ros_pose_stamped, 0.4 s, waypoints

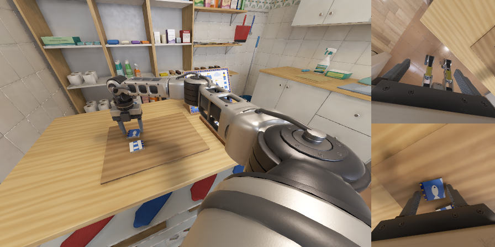R 560 -268 32, 0 0 -100, -66 -76 0, 66. L 377 145 246, 0 0 -100, 0 -100 0, 110. Base. Head -52 36. Camera 94 -69 389, 50 -64 -58, -78 -62 0
right_pose: {position: {x: 0.5604, y: -0.2680, z: 0.0323}, orientation: {x: -0.937, y: 0.350, z: 0.002, w: 0.001}}
right_gripper: {position: 0.0659}
left_pose: {position: {x: 0.3766, y: 0.1449, z: 0.2460}, orientation: {x: 1.000, y: 0.001, z: 0.000, w: 0.000}}
left_gripper: {position: 0.1100}
base: {forward: 0.0000, left: 0.0000, turn_left: 0.000}
head: {pan: -0.902, tilt: 0.621}

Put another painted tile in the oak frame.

right_pose: {position: {x: 0.5604, y: -0.2680, z: 0.0273}, orientation: {x: -0.937, y: 0.350, z: 0.001, w: 0.001}}
right_gripper: {position: 0.0449}
left_pose: {position: {x: 0.3766, y: 0.1448, z: 0.2461}, orientation: {x: 1.000, y: 0.000, z: 0.001, w: 0.000}}
